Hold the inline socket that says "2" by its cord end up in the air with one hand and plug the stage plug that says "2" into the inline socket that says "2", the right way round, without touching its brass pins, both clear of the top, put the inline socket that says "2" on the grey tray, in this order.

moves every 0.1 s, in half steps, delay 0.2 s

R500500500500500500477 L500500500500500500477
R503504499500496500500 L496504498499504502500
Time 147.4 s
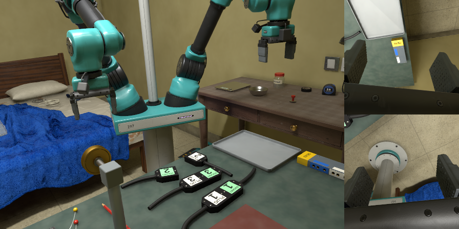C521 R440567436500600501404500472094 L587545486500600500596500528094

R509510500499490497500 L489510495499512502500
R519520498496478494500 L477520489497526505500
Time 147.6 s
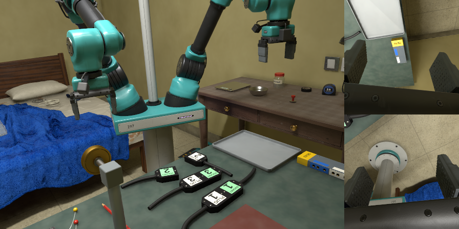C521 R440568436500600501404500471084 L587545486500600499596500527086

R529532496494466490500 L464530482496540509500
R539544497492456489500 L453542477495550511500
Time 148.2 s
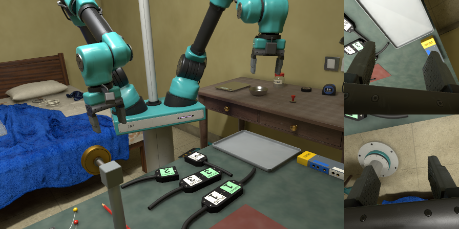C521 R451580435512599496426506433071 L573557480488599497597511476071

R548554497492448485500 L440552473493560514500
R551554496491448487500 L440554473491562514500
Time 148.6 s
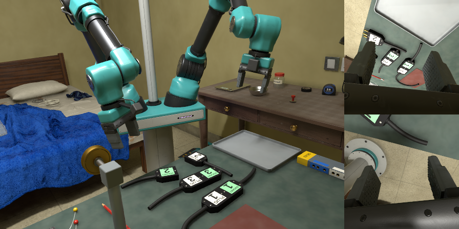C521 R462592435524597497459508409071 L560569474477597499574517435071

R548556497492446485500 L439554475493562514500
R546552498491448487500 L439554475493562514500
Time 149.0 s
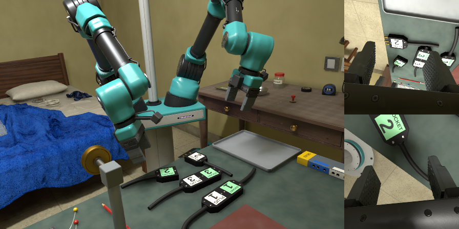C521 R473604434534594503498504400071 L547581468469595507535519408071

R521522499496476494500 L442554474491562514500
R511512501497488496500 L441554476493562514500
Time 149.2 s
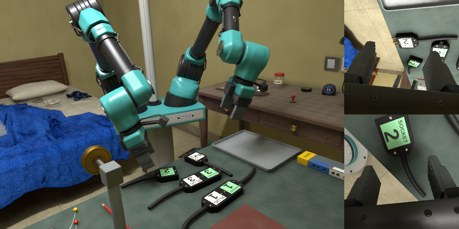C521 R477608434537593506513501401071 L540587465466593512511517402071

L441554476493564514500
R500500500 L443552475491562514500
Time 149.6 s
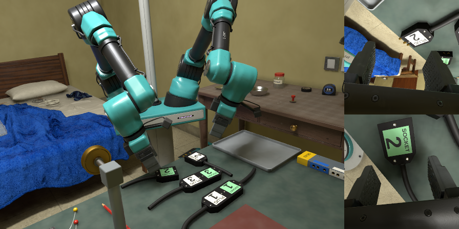C521 R478609434538592507519500402071 L528598459466591524463510408071

L452546479492554512500
L463536484493542510500
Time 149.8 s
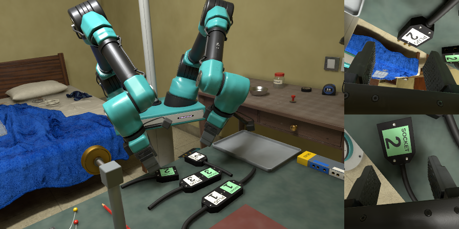C521 R478609434538592507518500402071 L522604457467590529443506418071

L478522491497526505500
L489512495498514504500
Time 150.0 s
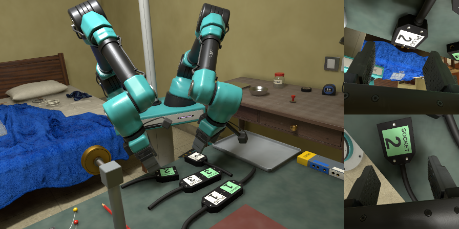C521 R478609434538592507518500402071 L517608455469589533430502429071

hold
hold
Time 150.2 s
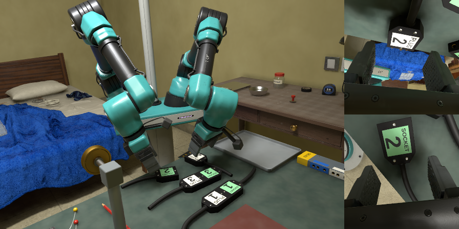C521 R478609434538592507518500402071 L516609454470589534425500433071

R502502501 L500502500500500500500
R507518504 L493514505
R514536507 L486530511
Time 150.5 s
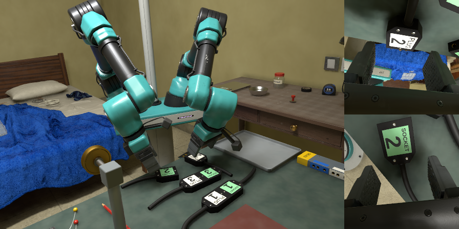C521 R478609434538592507518500402071 L516610454470589534425500433071

R517546506 L483540516
R518544504 L485542517
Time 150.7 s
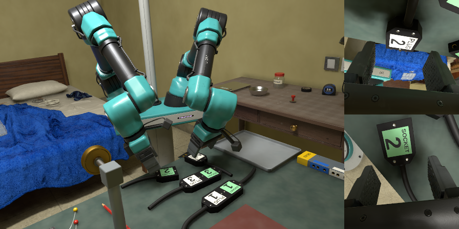C521 R479612435538592507518500402071 L515612455470589534425500434071

R514534503 L487532514
R510524503 L491522509
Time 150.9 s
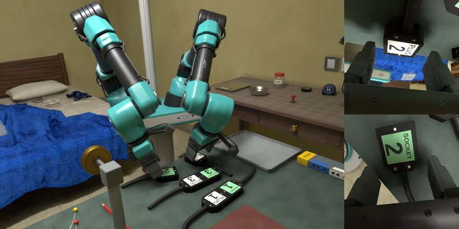C521 R481617435538592507518500402071 L513616457470589534425500434071

R504510502
hold
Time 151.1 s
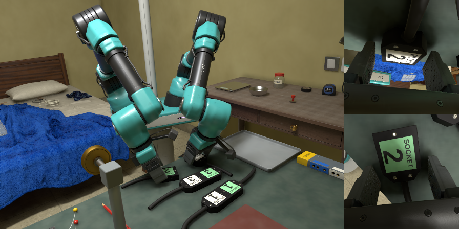C521 R482620436538592507518500402071 L512619458470589534425500434071

L500500500
hold
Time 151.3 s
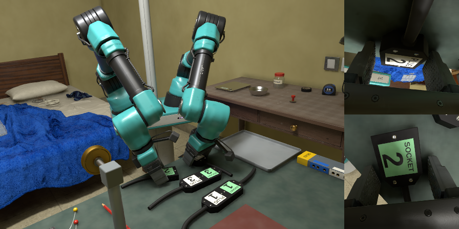C521 R483621436538592507518500402071 L511620459470589534425500434071

R500500500500498500460 L500500500500500500460
R500500500500498500460 L500500500500500500460
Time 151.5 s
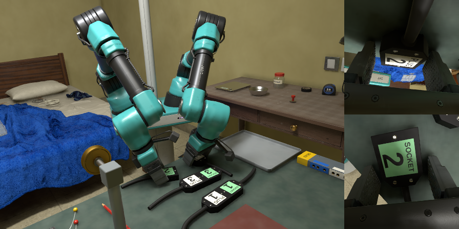C521 R483621436538592507518500402071 L511620459470589534425500433071

R500500500500500500460 L500500500500500500460
R500500500500500500460 L500500500500500500460
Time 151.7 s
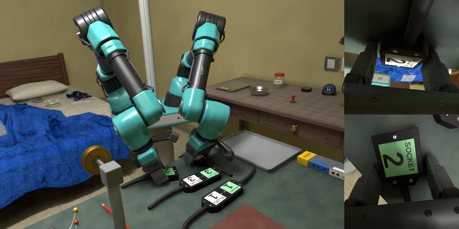C521 R483621436538592507519500402059 L511620459470589534425500433057

R500500500500500500490 L500500500500500500490
R500500500500500500490 L500500500500500500490
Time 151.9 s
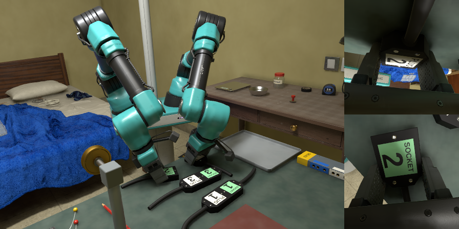C521 R483621436538592507519500402054 L511620459469589534425500433055

R500500500500500500490 L500500500500500500490
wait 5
R500498500 L500498500
R500486500 L500486500
R500470500 L500470500
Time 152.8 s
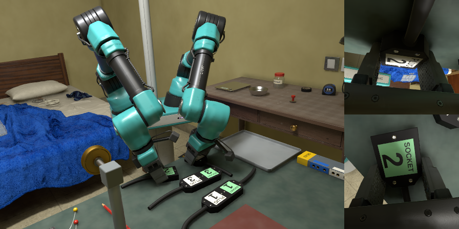C521 R483621436538592507519500402054 L511620459469589534425500433055

R504444500500502500500 L504444497
R510420503500504500500 L509420495
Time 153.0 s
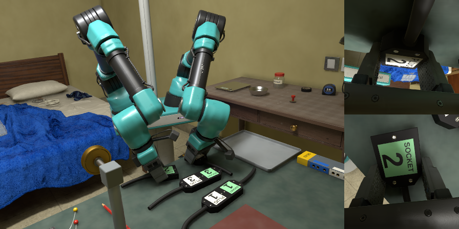C521 R483618436538592507519500402054 L511617459469589534425500433055

R524414510500510500500 L526414493500496500500
R542424518501516498500 L548424488500492500500
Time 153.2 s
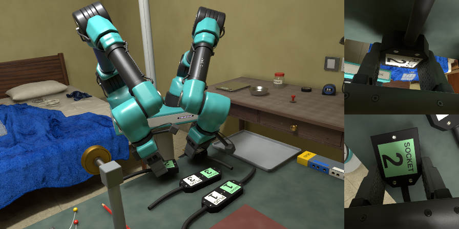C521 R484610436538592506518500402054 L512609458470589534425500433055

R566450528501524498500 L574450481500490500500
R584470537500532500500 L590470475500488500500
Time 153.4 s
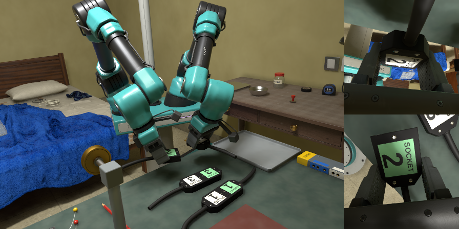C521 R488602438539592504512500401054 L517600457469589533427500431055

R594484539500536500500 L605484471500486500500
R597490543501536498500 L608490470500484500500
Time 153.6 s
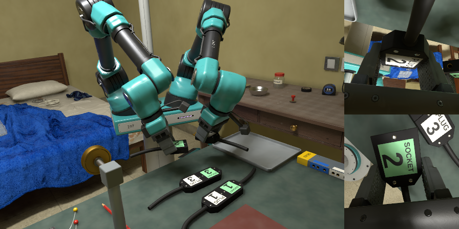C521 R497598442539592500500500400054 L527597454467589531431500428055

R597494543501534498500 L608494470500484500500
R599494544500536500500 L608492470501486498500
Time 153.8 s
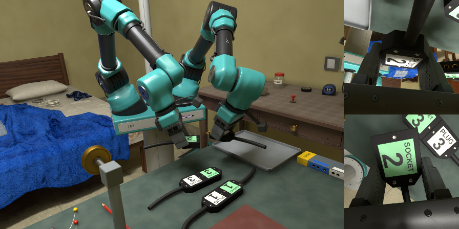C521 R507597446539592495486500401054 L538596451465589529435500424055

R595494542500536500500 L595494473501488498500
R593494541501534498500 L582496478500488500500
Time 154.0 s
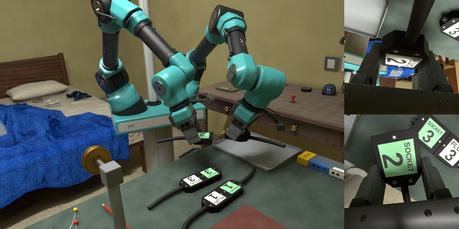C521 R518597451537592490473500404054 L550595448464589528439500421055

R584494537501532498500 L556496485500490500500
R575494534501530498500 L537498489500494500500
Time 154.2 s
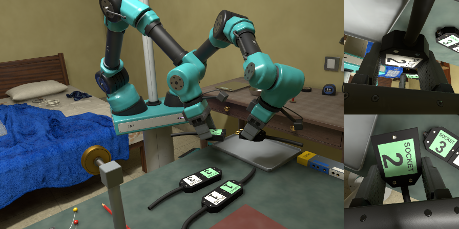C521 R528596455536592485461500408054 L559594446463589526443500418055

R553494524499522497500 L516498494
R533498514500514500500
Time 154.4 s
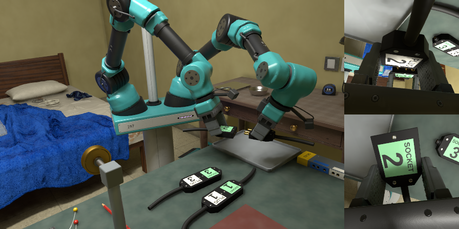C521 R536595459534592481451500413054 L564594444462589525445500417055

R514498507500508500500
hold
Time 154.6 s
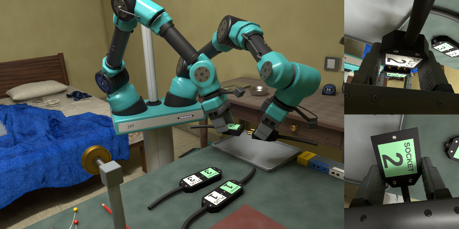C521 R540595460533592479446500416054 L564594444462589525445500417055

hold
R500500500 L500500500
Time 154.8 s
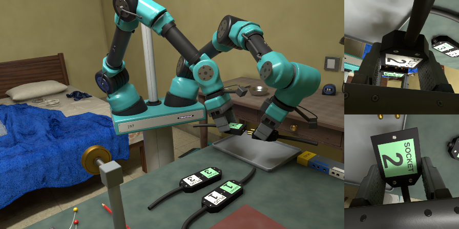C521 R541595461533592478445500416054 L564594444462589525445500417055

hold
L497498505498498499500
L495496511499498497500
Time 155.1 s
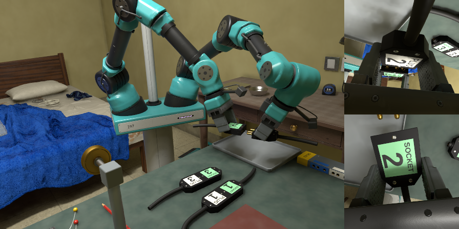C521 R541595461533592478445500416054 L564594444462589525445500417055

L493496510
L489498508
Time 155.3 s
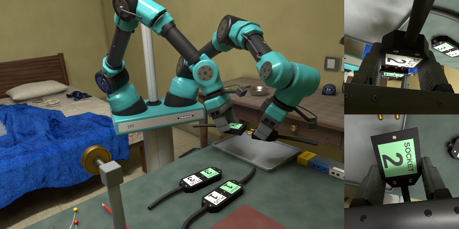C521 R541595461533592479445500416054 L564594445462589524446500416055

L488498507
L488500507
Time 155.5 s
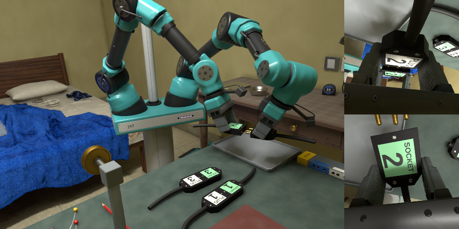C521 R541595461533592479445500416054 L563594446463590525446500416055

L488500507
R500500500 L486500511
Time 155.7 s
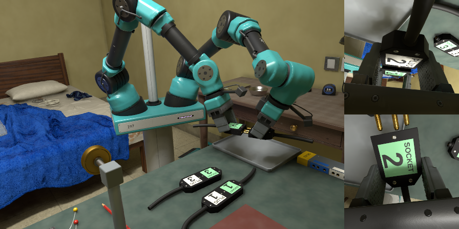C521 R541595461533592479445500416054 L561594447463590525446500416055

R500500500499500497500 L483500512
L480500513501500503500
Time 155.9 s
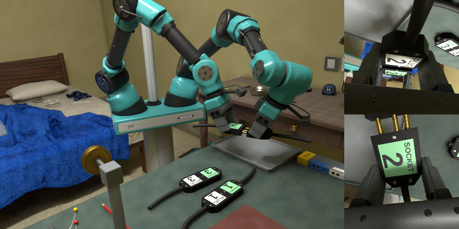C521 R541595461532592479445500416054 L560594448463590525446501416055

R504500497499500497500 L478500514
L478500514
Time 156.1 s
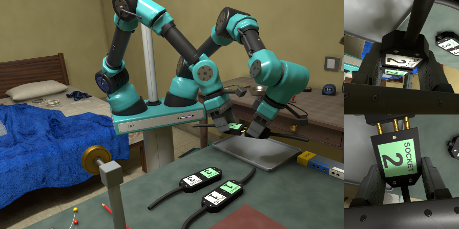C521 R540595461533592479445500416054 L559594449463590524446500416055

R507498495497500496500 L475500515503502504500
L472502515504502506500
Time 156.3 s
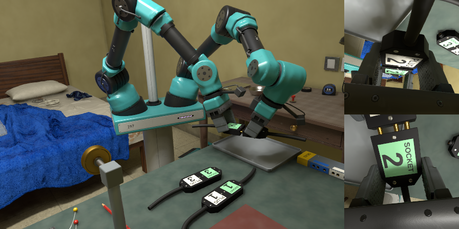C521 R540595461533592478445500416054 L558594450463590524446500416055

R509500491497498496500 L473502514504504506500
R512498488497496496500 L477504511505508504500
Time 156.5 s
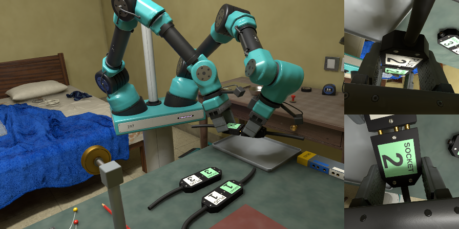C521 R539595462533592478445500416054 L557593450463590523446500416055

R514498489497502496500 L481504511505502504500
R517498493497508496500 L483506512505494504500
